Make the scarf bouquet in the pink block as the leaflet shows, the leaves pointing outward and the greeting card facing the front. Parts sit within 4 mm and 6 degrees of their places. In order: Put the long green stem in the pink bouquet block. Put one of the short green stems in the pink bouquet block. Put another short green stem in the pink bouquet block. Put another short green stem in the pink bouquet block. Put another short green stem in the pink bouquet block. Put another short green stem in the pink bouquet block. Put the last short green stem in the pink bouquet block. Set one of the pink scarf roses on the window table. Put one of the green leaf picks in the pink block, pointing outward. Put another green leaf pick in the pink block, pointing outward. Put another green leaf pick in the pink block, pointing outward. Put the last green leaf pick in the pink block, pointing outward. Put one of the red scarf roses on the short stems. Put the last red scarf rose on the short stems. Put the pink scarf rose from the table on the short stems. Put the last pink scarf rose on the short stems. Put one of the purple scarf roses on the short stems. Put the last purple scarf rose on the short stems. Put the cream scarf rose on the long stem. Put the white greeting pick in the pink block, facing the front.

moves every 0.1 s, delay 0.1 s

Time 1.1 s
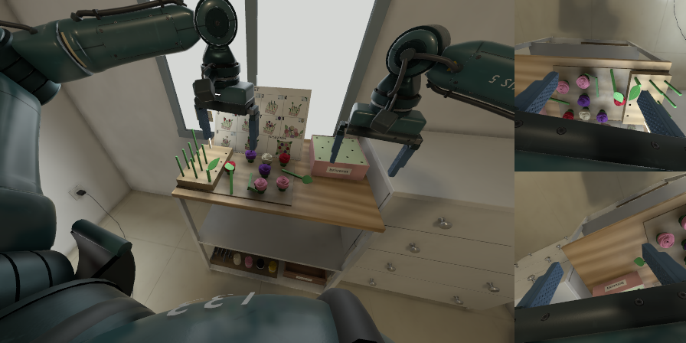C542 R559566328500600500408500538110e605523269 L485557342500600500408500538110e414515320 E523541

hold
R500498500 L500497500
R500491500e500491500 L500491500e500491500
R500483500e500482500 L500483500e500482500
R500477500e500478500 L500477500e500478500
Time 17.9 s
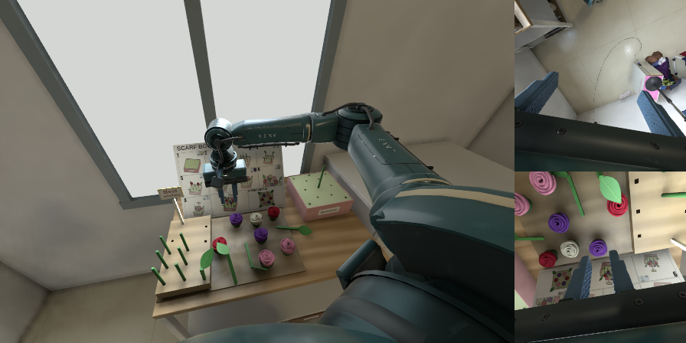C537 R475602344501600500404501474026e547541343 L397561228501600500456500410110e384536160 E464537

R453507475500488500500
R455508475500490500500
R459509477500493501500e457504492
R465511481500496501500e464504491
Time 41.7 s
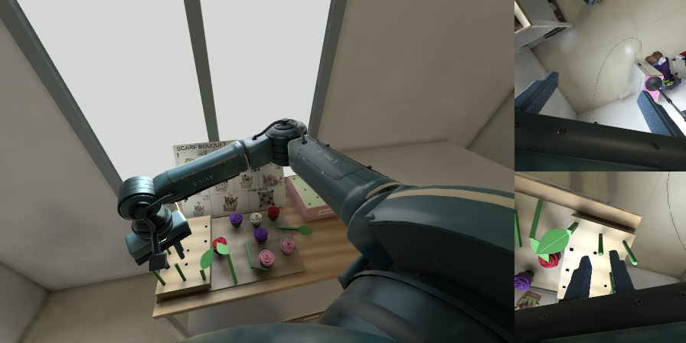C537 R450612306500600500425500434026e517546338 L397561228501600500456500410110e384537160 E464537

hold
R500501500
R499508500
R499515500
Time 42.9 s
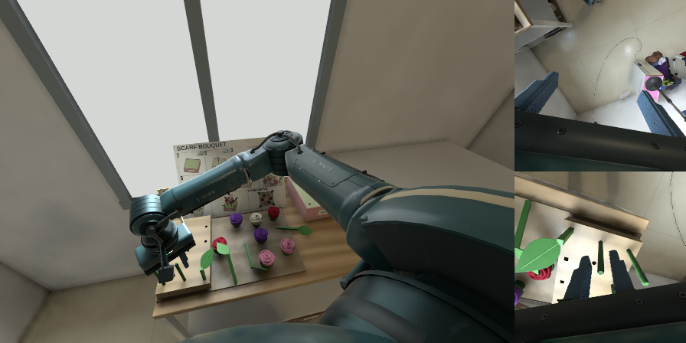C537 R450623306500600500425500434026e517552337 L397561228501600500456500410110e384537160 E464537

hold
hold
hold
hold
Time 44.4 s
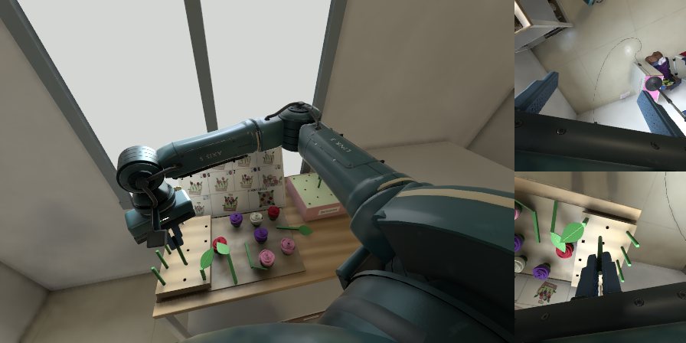C537 R457593310499600500418499442007e529536341 L397561228501600500456500410110e384536160 E464537

R543486526499517499500
R545493527500517500500
R546499527500517499500
R546502528500517499500e551500494
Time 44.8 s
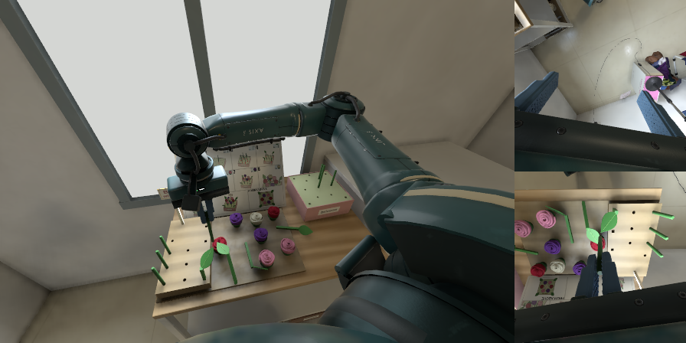C537 R477588322499600500406499465007e552535342 L397561228501600500456500410110e384536160 E464537

R546504528500518499500e553502491
R546504527500518500500e550505487
R546505527500517500500e550503483
R546504528500517499500
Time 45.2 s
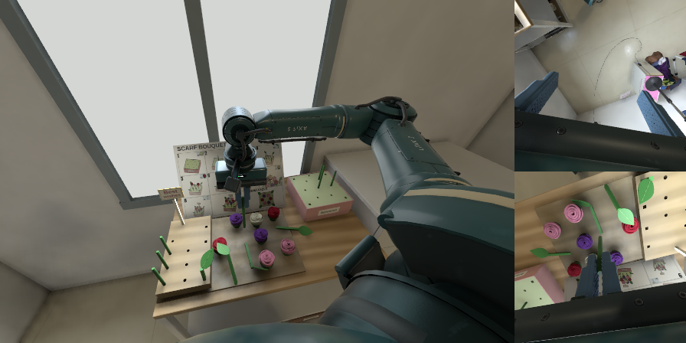C537 R497590334499600500400499492007e576537337 L397561228501600500456500410110e384537160 E464537

R546503528500517499500
R546504528500517500500
R546504528500517500500
R546503528500517499500
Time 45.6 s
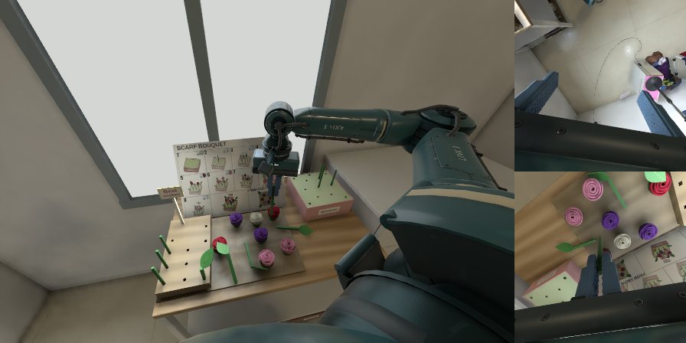C537 R518591346499600499402499519007e593539326 L397561228501600500456500410110e384536160 E464537

R546503527500517499500
R546504527501517499500
R546504528501517500500
R546504528500517500500
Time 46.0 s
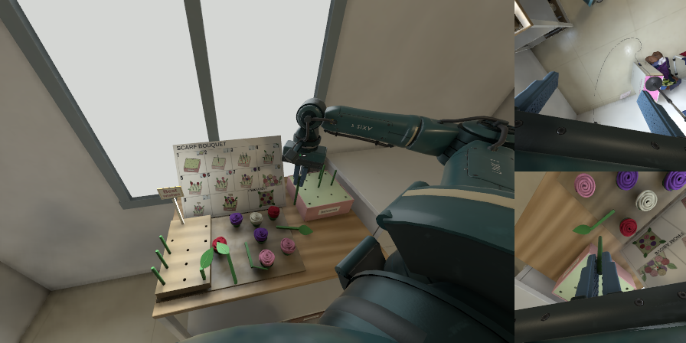C537 R541593360500600500412500547007e603541317 L397561228501600500456500410110e384536160 E464537

R546504527500517499500
R545505527500517499500
R545505527501515500500
R545506527501512500500
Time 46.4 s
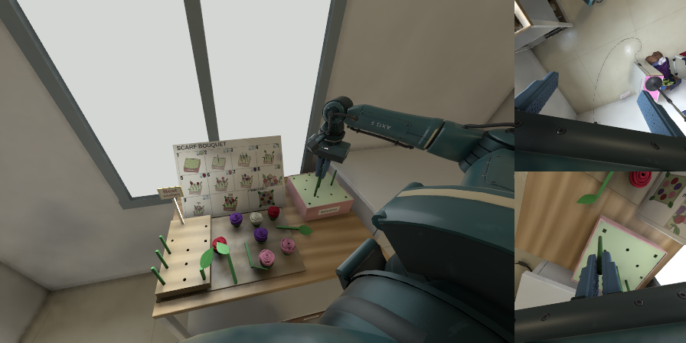C537 R559595371500600499424500565007e607541312 L397561228501600500456500410110e384536160 E464537

R541508525500507500500
R534510521500504499500
R522515513
R510517506
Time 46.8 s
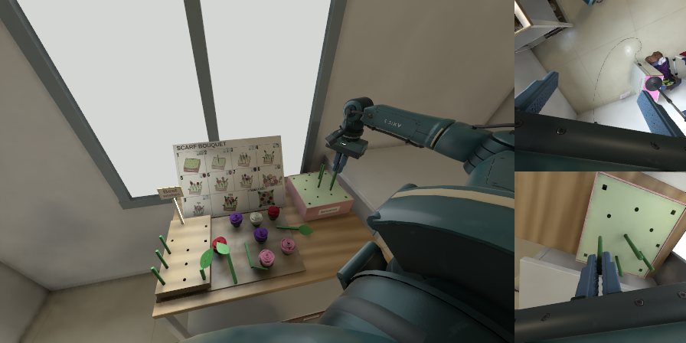C537 R575599381500600499432501573007e606541313 L397561228501600500456500410110e384536160 E464537

R503511502
hold
hold
hold
R499503500
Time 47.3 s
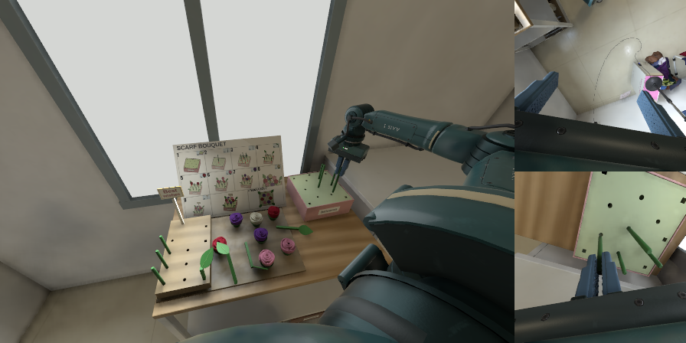C537 R577603382500600500431501573007e606541313 L397561228501600500456500410110e384536160 E464537

R498507501
R498509501
R500511500
R500514500
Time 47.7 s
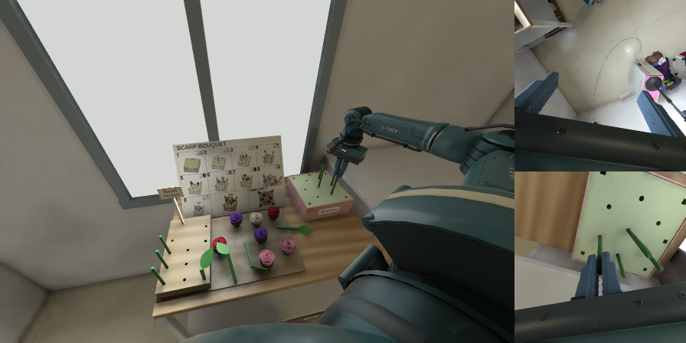C537 R576606382500600500431501573007e606542314 L397561228501600500456500410110e384536160 E464537

R500518500
R500520500
R500519500
R500515500
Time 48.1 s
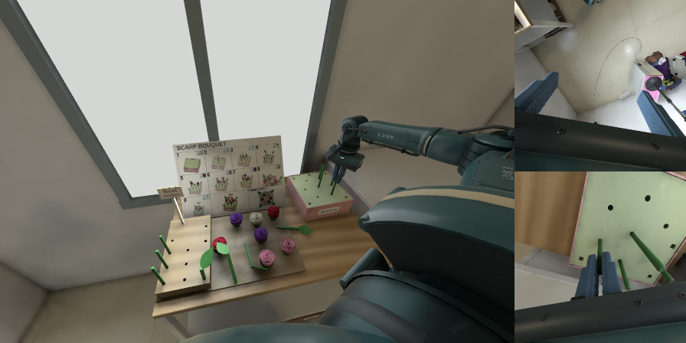C537 R576614382500600499431501573007e605542315 L397561228501600500456500410110e384536160 E464537

R500509500
R500504500
hold
hold
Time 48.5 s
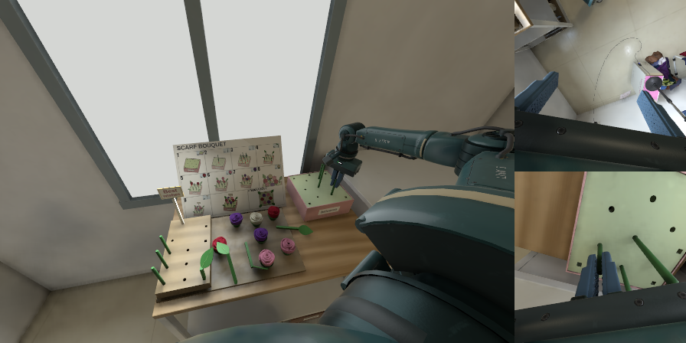C537 R576617382500600500431500573007e605543315 L397561228501600500456500410110e384536161 E464537

R500501500500500500513
hold
hold
hold
R500500500
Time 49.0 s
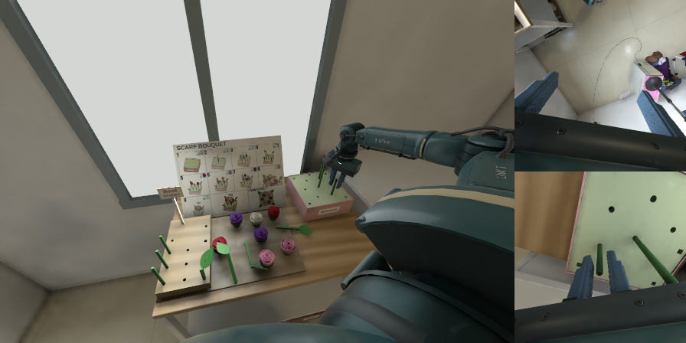C537 R576617382500600500431501573020e604543315 L397561228501600500456500410110e384536160 E464537

hold
hold
R500484500
R498469499500500500506
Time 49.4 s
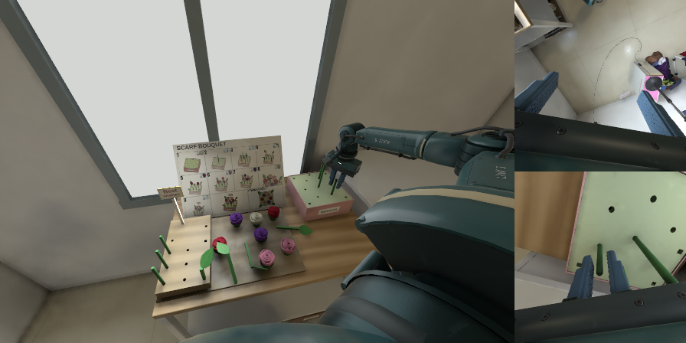C537 R576617382500600499431501573020e605542315 L397561228501600500456500410110e384536160 E464537

R485465494500499500500
R470468489500497500500
R459478484500495500500
R452489481500492500500
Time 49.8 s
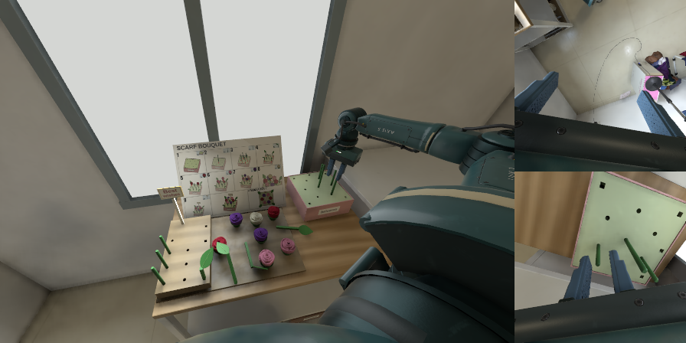C537 R567602379500600500429500571026e605541314 L397561228501600500456500410110e384536160 E464537

R449496480499490500500
R448499480499488500500
R449501480500488501500
R449502480500488501500
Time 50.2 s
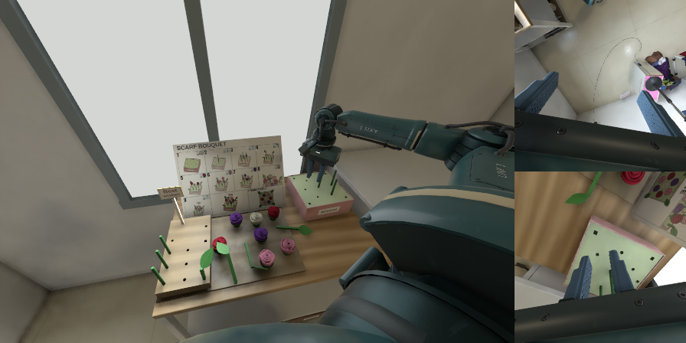C537 R545600370501600500419500558026e600542320 L397561228501600500456500410110e384536160 E464537

R448502480500488500500e477501521
R448503480500488500500e473500523
R448503480499488500500e471501522
R449502479499488500500e467501522
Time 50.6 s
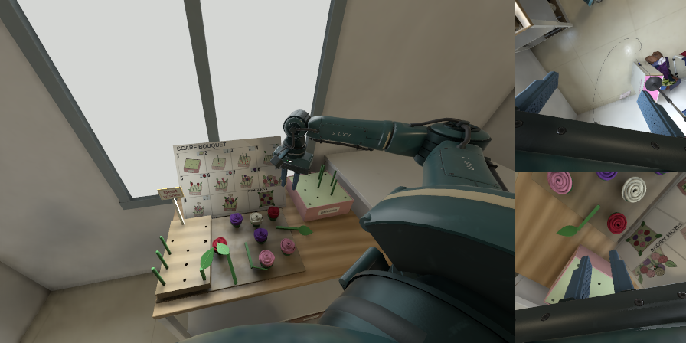C537 R522601361501600500409500542026e588543330 L397561228501600500456500410110e384537160 E464537

R449502479500488501500
R448502480500488501500
R448502480500488500500
R449503480500488500500
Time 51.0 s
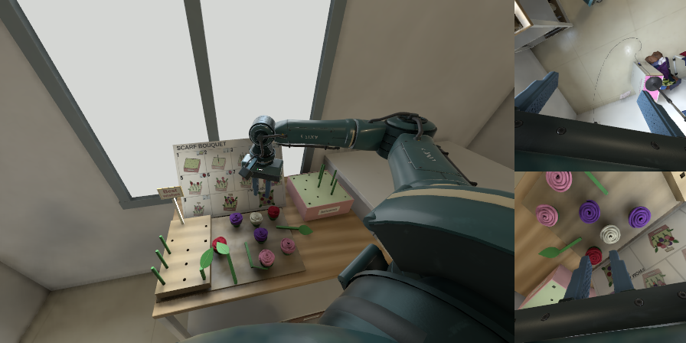C537 R496602350501600500403501523026e570544339 L397561228501600500456500410110e384536160 E464537

R449503480500489501500
R449502480500489501500
R448502480500488500500
R448502480500488500500
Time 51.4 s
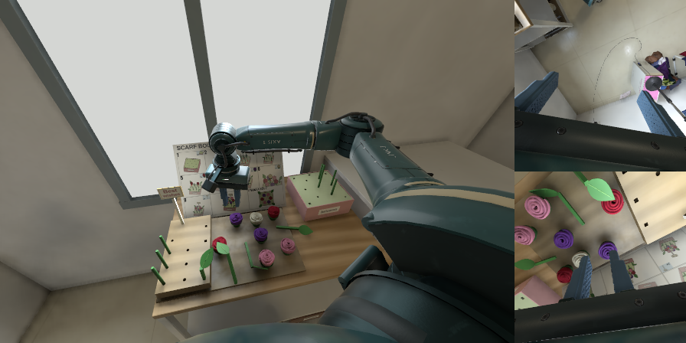C537 R476603343500600500400500507026e548546343 L397561228501600500456500410110e384536160 E464537

R449502480500488501500e449499498
R449502480500488501500
R449503480500489501500
R450505480500491500500
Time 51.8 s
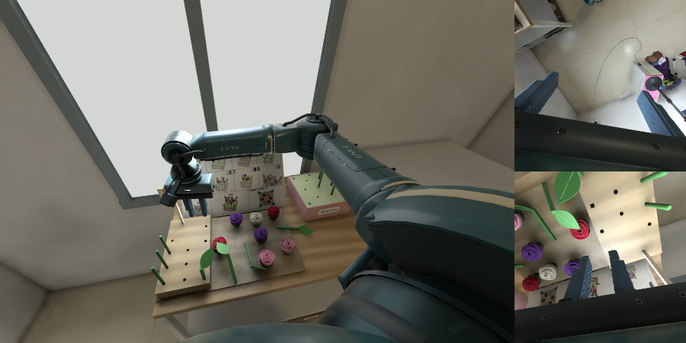C537 R453604334500600500401500489026e525546340 L397561228501600500456500410110e384536161 E464537

R454507482500494500500
R460509484501497501500
R473513490501499501500
R486515495
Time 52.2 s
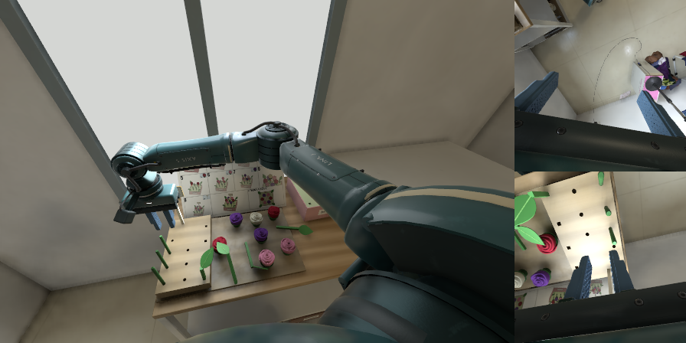C537 R434608326500600500402500481026e508548333 L397561228501600500456500410110e384536161 E464537

R496511499
hold
R500500500
hold
